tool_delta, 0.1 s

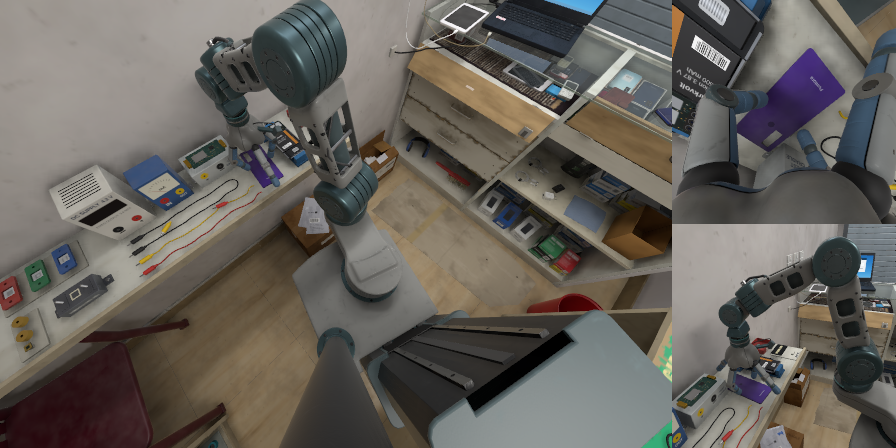R -251 582 478, 0 100 0, -81 0 -59, 63, tips 0 -41 157, 124 0 138, 0 41 158, -124 0 138. Base. Camera 1452, 0 92 40, 100 0 0

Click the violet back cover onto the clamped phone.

R501499509500500500501t500500500i500500500m500500500r500500500 B500500500
